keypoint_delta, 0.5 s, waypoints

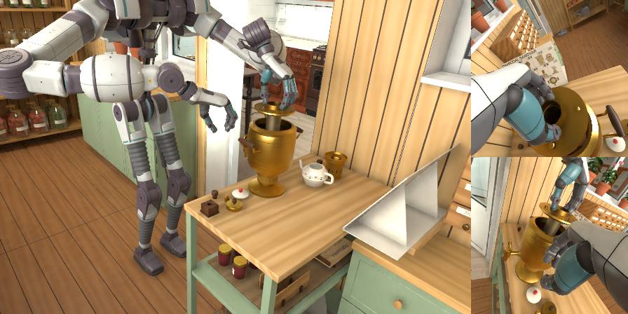R -31 437 1158, 22 96 18, 97 -24 8, 25, tips 22 35 154, 33 81 155, 9 81 155. L 159 353 1203, -3 100 -5, -83 0 56, 53, tips 21 -21 153, 34 -94 154, 9 -95 154. Base. Camera 708, 2 43 90, 100 -5 0

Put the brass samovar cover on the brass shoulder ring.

R500500500495502499504500500t500500500i500501499m500500500 L500545500513500492488501509t503464491i498519496m500516496 B500500500
